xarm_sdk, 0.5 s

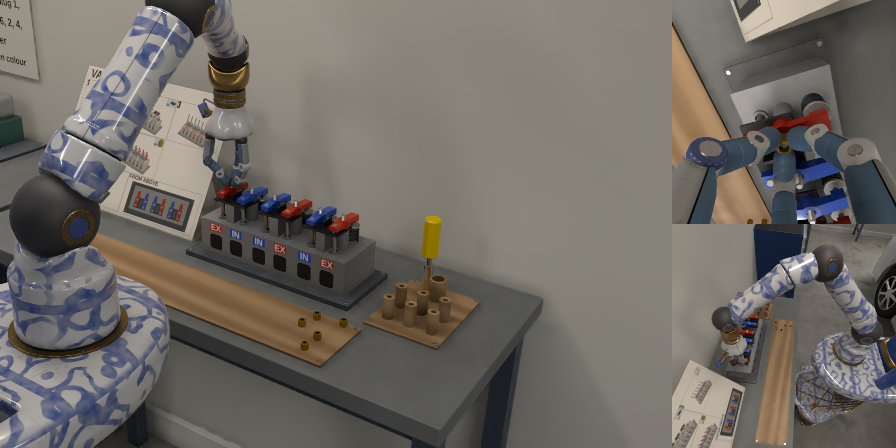R 568 114 147, 1 0 -100, 68 -73 1, 7, tips 0 -11 146, 10 5 146, -10 6 146. Base. Camera -567 -798 737, 78 46 -43, 52 -85 4
arm.set_servo_cartesian([567.6, 114.2, 146.7, 179.6, -0.3, 43.1])
arm.set_gripper_position(42)
arm.move_thumb(0.0, -11.3, 146.2)
arm.move_index(10.0, 5.5, 146.0)
arm.move_middle(-10.1, 6.2, 145.8)
base.move(0.0, 0.0, 0.0)

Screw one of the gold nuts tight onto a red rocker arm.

arm.set_servo_cartesian([567.2, 113.8, 147.6, 180.1, 0.0, -22.9])
arm.set_gripper_position(0)
arm.move_thumb(0.0, -1.5, 141.4)
arm.move_index(-2.5, -2.0, 138.5)
arm.move_middle(1.0, -1.6, 138.9)
base.move(0.2, 0.0, 0.0)
